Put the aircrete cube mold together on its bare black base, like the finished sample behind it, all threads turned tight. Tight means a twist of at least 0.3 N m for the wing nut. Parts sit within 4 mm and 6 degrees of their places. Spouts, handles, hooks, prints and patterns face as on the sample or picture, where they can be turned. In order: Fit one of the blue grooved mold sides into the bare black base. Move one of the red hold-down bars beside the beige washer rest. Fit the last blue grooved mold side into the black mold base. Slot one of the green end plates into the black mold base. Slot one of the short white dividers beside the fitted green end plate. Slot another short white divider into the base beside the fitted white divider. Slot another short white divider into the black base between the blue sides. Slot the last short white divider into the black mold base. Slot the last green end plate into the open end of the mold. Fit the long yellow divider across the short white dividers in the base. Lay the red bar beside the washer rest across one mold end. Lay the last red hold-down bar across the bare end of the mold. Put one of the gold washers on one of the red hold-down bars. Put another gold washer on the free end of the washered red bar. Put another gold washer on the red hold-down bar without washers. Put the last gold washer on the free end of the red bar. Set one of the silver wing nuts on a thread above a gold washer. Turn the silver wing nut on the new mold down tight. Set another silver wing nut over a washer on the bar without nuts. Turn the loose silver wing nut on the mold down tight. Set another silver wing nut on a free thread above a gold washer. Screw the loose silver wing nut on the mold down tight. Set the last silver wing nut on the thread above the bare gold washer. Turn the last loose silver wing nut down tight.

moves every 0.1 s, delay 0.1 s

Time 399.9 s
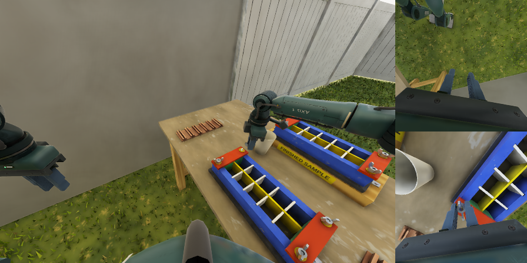C538 R557604356500600499483499401018e603537297 L407581296500600499400500497030e365541235 E500538

R500506500
hold
hold
hold
R498501502
R495502504
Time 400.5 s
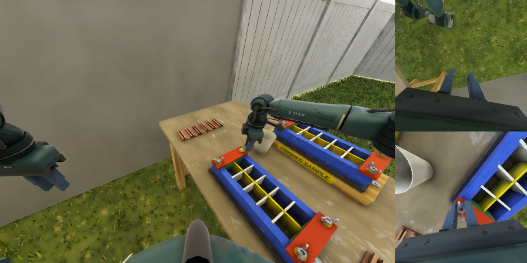C538 R557607356500600500483500401018e602539298 L407581296500600499400500497030e365541236 E500538

R491503506
R490504507
R492505506500499500500
R496504504
R499503501
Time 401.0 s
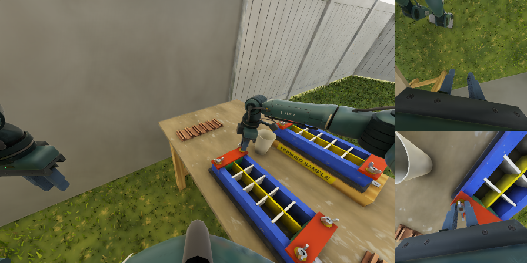C538 R553609359500600499484499401018e598540300 L407581296500600499400500497030e365541235 E500538

R501503499
R502503499
R501503500
R500503500
R500504500
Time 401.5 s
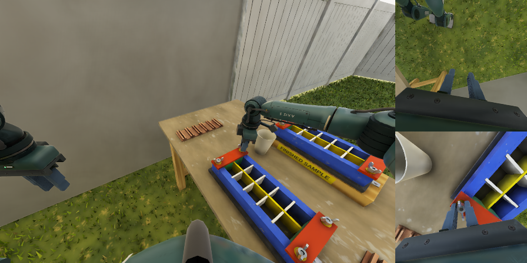C538 R553610359500600500484500401018e598541301 L407581296500600499400500497030e365541236 E500538

hold
hold
R500500500500512500500
R500500500500525500500
R500500500500538500500
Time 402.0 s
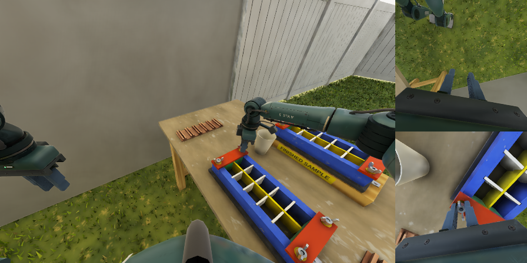C538 R553611359500600499472499404018e597541301 L407581296500600499400500497030e365541236 E500538

R501500501500547500500
R501500501500551500500e499497502
R501500501500552500500
R501500501500552500500
R501500502500552500500
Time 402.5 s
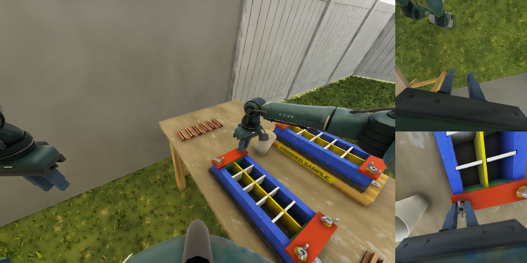C538 R552611359500600500408500460018e597540301 L407581296500600499400500497030e365541236 E500538

R502500502500552500500
R502500502500553500500
R502500502500552500500
R503500502500552500500e499496500 Le501500500
R503500502500552500500
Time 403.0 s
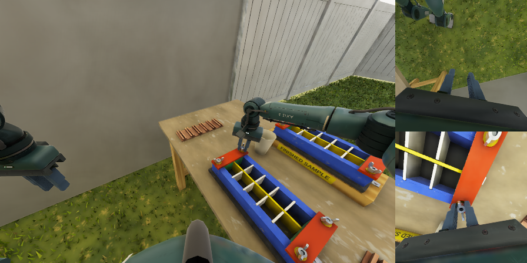C538 R552611359500600499414500552018e597541301 L407581296500600500400500497030e365541236 E500538

R503500502500552500500
R504500501500552500500
R504500501500552500500
R504500501500552500500
R504500500500551500500
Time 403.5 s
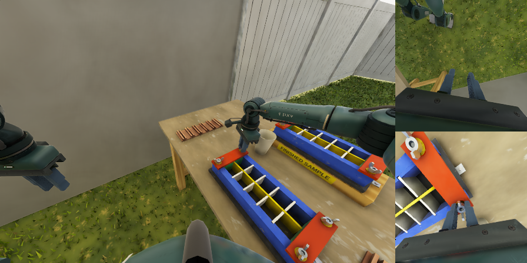C538 R552611359500600499493501600018e597540301 L407581296500600499400500497030e365541235 E500538

R504500500500543499500
R504500500500533499500e500496500
R504499499500518499500e500496500
Re501497499
R504499499499501499500
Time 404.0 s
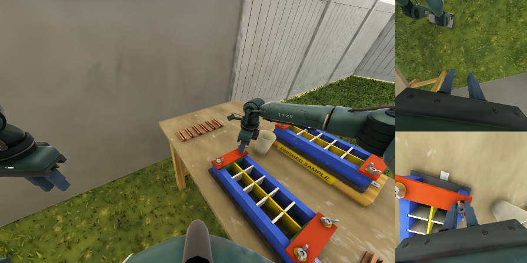C538 R552612359499600500549500587018e597539301 L407582296500600499400500497030e365540235 E500538

hold
hold
R504500499500500499524
hold
hold
